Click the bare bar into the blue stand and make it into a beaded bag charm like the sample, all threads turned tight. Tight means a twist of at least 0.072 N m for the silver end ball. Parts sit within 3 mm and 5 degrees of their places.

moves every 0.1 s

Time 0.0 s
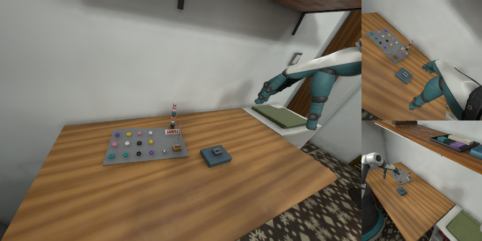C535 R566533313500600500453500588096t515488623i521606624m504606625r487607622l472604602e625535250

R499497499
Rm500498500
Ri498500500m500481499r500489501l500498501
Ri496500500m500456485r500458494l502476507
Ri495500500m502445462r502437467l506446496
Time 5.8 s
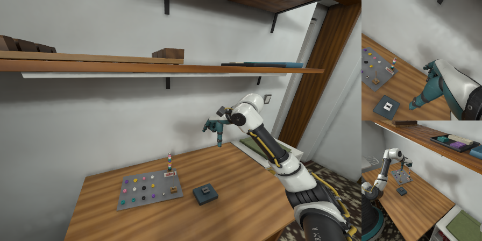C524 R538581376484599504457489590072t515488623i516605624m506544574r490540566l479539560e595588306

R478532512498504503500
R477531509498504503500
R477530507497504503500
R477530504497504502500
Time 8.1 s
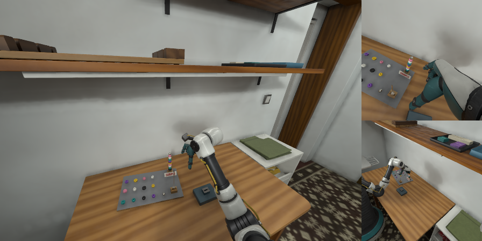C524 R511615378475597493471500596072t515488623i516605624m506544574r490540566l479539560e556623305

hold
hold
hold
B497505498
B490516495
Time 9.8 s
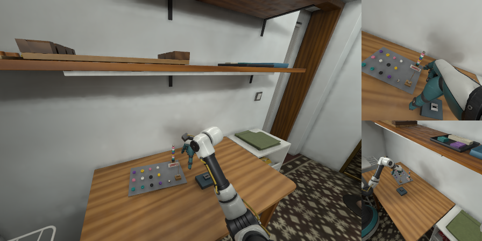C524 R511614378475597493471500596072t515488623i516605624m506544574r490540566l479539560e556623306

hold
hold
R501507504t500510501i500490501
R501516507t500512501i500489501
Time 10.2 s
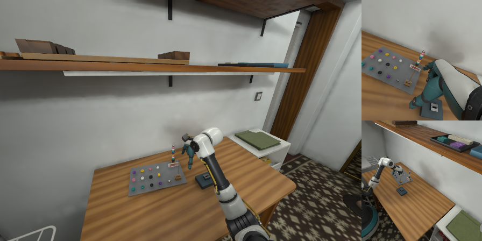C524 R511617380475597492471500596063t515493624i515599625m506544574r490540566l479539560e556623305

R502521509t500513501i500487500
R503520510t500510497i499487490
R503520510t500511491i500486484
R503520510t501513483i501489484
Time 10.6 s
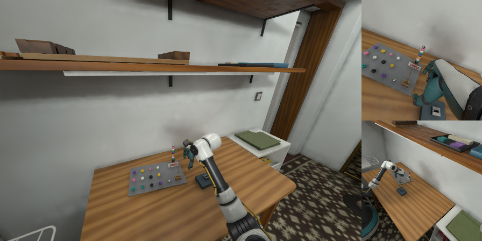C524 R513626384475597492471500596038t515509619i515580613m506544574r490540566l479539560e557625303

R502521510i502490491
R502521509t501511490i502489497
R500522508t500510497i501488500
R498522506t501510499i500495500
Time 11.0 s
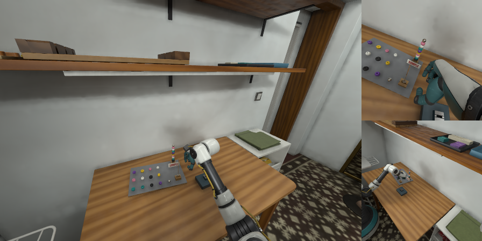C524 R513636389475597492471500596018t517522607i517567608m506544574r490540566l479539560e556626302

R495521503t501509499i500496500
R492518500t500500499i501496498m500500499r500500499l500500499
R493512498i500498500m501500500r500501500
R495506497t500500501m500500501r500501500
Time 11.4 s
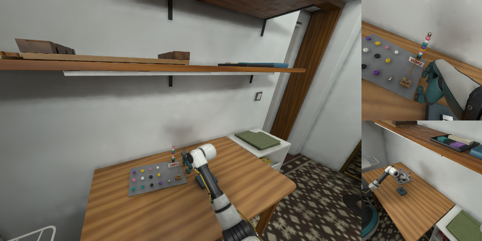C524 R511643389475597492471500596014t517525606i518564607m506544574r490540566l479539559e553629300

R498501498m500500501r500500501
Rt501504500l500500501
Rt500504498i501495498m500500499r500500499l500500499
Rt501509496i502490496m500500497r500500497l500500498
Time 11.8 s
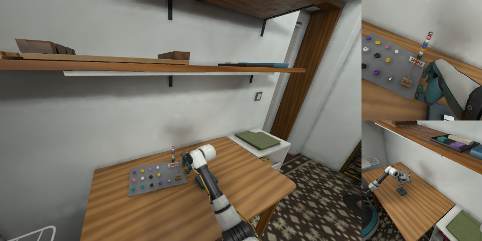C524 R511644389475597493471500596010t518529606i518564607m506543574r490540566l479539559e552629299

Rt500501500i500499500m500500499r500500499l501500500
Ri499504502m500500501r500500501l500500501
hold
Rl500500501
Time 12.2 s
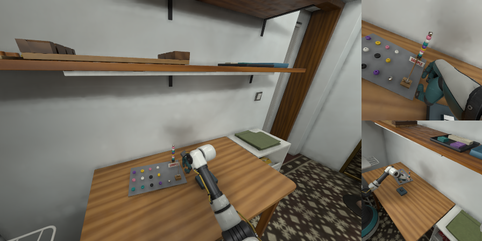C524 R511644389475597493471500596009t517530606i518564608m506543574r490540566l479539560e552629299

hold
hold
R489507496i500499500
R479517494t500501500
R475525492
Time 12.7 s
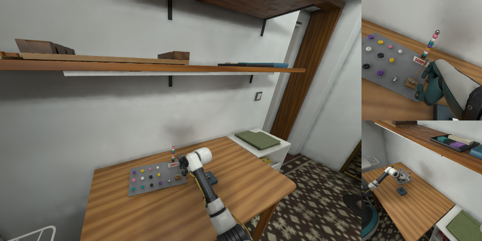C524 R505648388475597492471500596008t517530606i518564608m506543574r490540566l479539560e548631298

R480524494500501500500
R489519496
R496511498
R500505498
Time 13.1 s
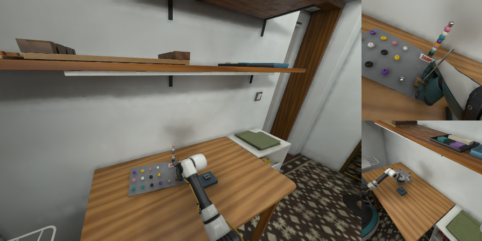C524 R501656387475597492471500596008t518531606i518564608m506543574r490540566l479539560e543634294

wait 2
Rt500499501
hold
Rt500503501i501495500
Rt500504501
Ri501495500
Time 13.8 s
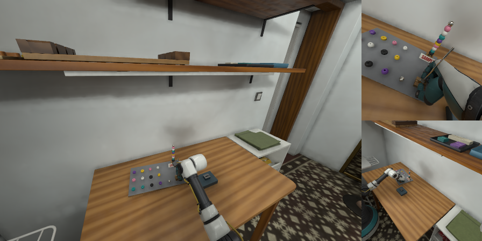C524 R501656387475597493471500596005t518533606i518562609m506543574r490540566l479539560e543634294

Ri500500499
Rt499500499i500497498r500500499l500500499
Rt500502498i501494497m500500497r500500497l500500498
Rt500503498i501493497l501500497
Ri501493497m500500497r500500497
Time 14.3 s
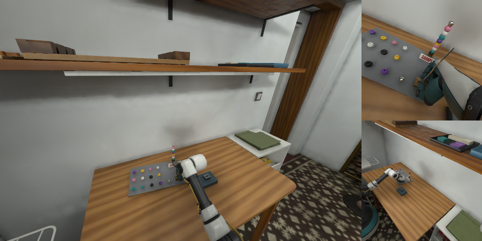C524 R501656387475597493472500596004t518533605i518561608m506543572r490540564l479539558e543634294

R500498498m500500497r500500497l501501497
R500497498m500500497r500500497
R500493498m500500497r500500497l500500498
R500487498m500500497r500500497l500500498
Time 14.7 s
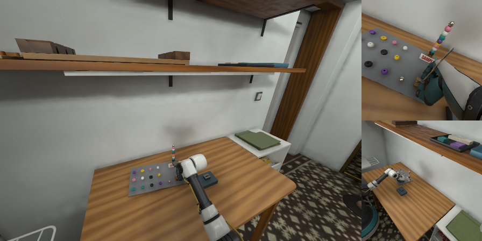C524 R501656386475597492471500596004t518533606i518560608m506543568r490540561l479540555e543634294

R500479499m500500497l500500498
R500472499m500500497r500501497l500501498
R508472499i500498500m500500497
R522475499500499500500t500500501i500500501m500501499r499502499l500501499
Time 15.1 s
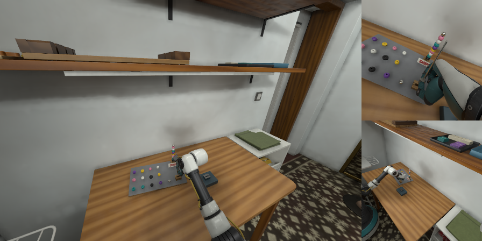C524 R502647386475597493472500596000t518536604i519555606m506544564r490541557l479540552e545632297

R536482499500497500500t500500501m500501501r499501501l500500501
R544491498500495500500i500499500m500500503r500500502
R546496498500495500500t500501500l500500502
R546498498500494500500t500502500i500498500m500500502
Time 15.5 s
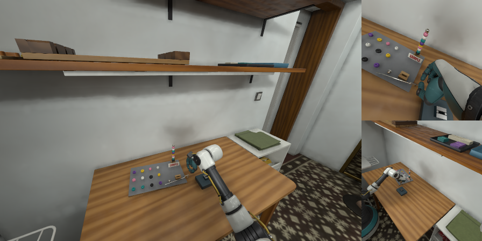C524 R519642386476597492466500594000t518536605i519555607m506544566r490541559l478541553e565627298

R545498498500494500500t499504501i500497501m500500508r500499507l501498506
R538498498500495500500i500497501l501498506
R520498498t499503501i500497501
Rt500501500i500499500
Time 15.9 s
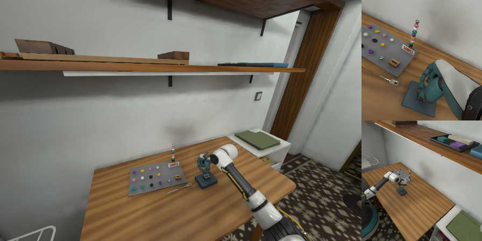C524 R534642386476597490460500592000t517540607i519553608m507543574r490540566l479539559e582618296

Rt501502498i501497498m499500500l500501500
R499498499t501505497i501495497m500500497r500500497l500500498
Rt501506497i501494497l501500497
Rt500503499i500497499r500500498l501500498
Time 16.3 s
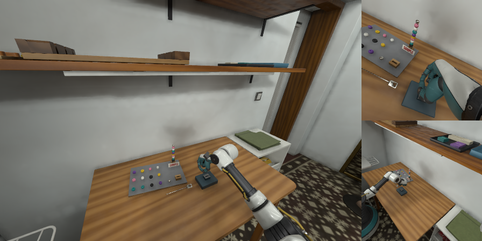C524 R534642386476597490460500592000t517541606i519551607m506544572r490540564l479539558e583618296

Rt500498500i500502500
Rt500491500i499511500m500500502r500500502l500500501
Rt500485500i498517500l500500502
Rt500488501r500500502
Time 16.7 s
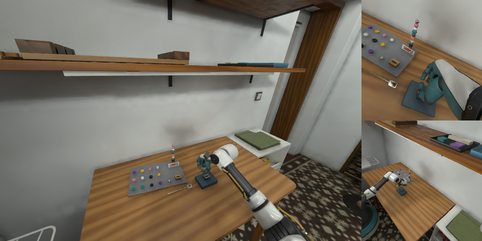C524 R534642386476597490460500592004t517533606i518561608m507543573r490540565l479539558e582618296

Rt500492502m500500502
Rt500497500r500500501l500500501
hold
Rt500500499
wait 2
Ri503494502
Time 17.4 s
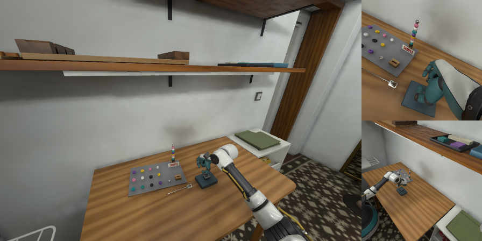C524 R534642386476597490460500592015t517525606i517569608m507543575r490540566l479539560e582618296

hold
Ri503494502
Ri502494502
Ri501494501
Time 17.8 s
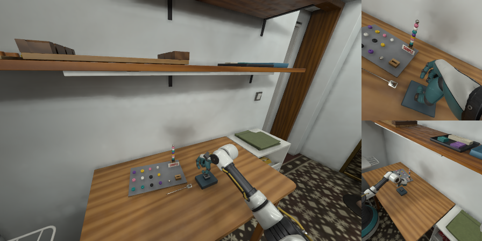C524 R534642386476597490460500592011t517525606i521560611m507543575r490540566l479539560e582618296

Ri500494501
Ri500496501
Ri500498502
Ri500500503
Ri500502503
Ri500502503
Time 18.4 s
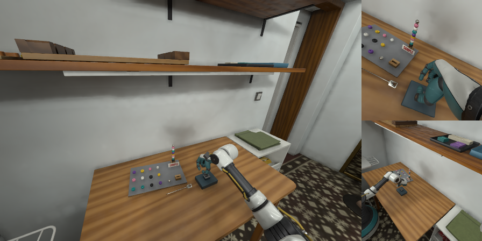C524 R534642386476597490460500592010t517525606i521557615m507543575r490540566l479539560e582618296

Ri500503503
Ri500503503
R493499494501501497500i500503503
R482501486503502492500i500503503
R473504480505502488500i500503503
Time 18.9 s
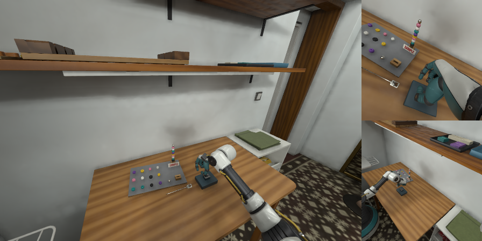C524 R531643384481598492461500592012t517525606i521561620m507543575r490540566l479539560e579621295

R470507478506503486500i500504502
R471511479505504486500i500504502
R473515480505503486500i500504502
R478515483504502489500i500503502
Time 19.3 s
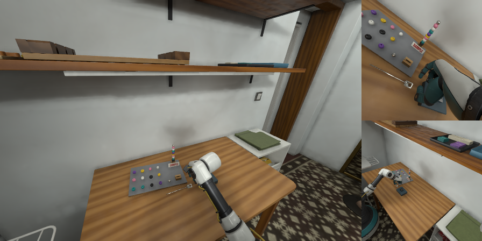C524 R520648376499600500466500594014t517525606i521566623m507543575r490540566l479539560e558636288

R484512487502501494500i500503502
R491506492i500503502
Ri500503502
Ri500502501
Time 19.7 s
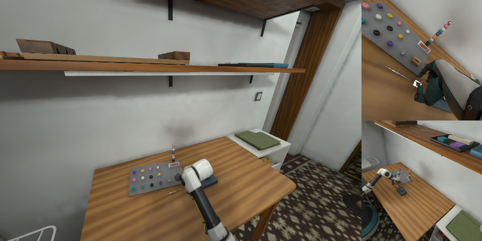C524 R517652373505600502466500594016t517525606i521570625m507543575r490540566l479539560e549640284

hold
hold
R499502498
R499506498
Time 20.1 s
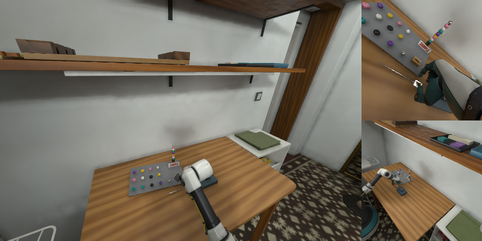C524 R516653373505600502466500594017t517525606i521571626m507543575r490540566l479539560e549640284

R500508497
R500507497
R500507497
R500507498
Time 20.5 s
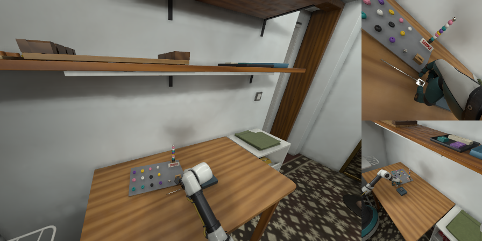C524 R517656372505600502466500594017t517525606i521571626m507543575r490540566l479539560e550641282

R500505496
R501502493
R502500490
R502500489
